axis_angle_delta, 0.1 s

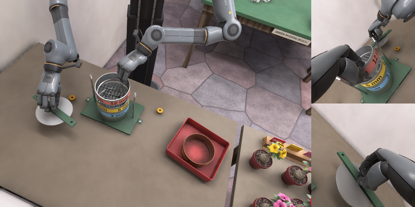R 539 -360 903, 33 -5 -94, 94 -8 33, 20, tips 17 30 123, 25 65 125, 6 70 124, -14 61 121. L 428 -94 977, 17 -17 -97, -71 67 -24, 0, tips 17 -34 123, 24 -49 124, 6 -48 123, -13 -52 120. Base. Camera 1005 -62 1639, -56 13 -82, 2 99 14

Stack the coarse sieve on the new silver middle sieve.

right position: -0.1 0.1 0.2; rotation: -0.70 -0.71 0.06 0.1; gripper: 0.6; thumb: 0.5 3.4 -1.5; index: -0.2 -2.5 -1.0; middle: 0.0 -1.5 -0.6; ring: 0.0 0.0 0.0
left position: -0.1 0.0 -0.6; rotation: -0.67 -0.74 0.05 0.4; thumb: 0.6 -3.8 -2.0; index: -0.2 2.2 -1.2; middle: 0.0 0.7 -0.4; ring: 0.0 0.4 -0.1
base: 0.0 0.0 0.0
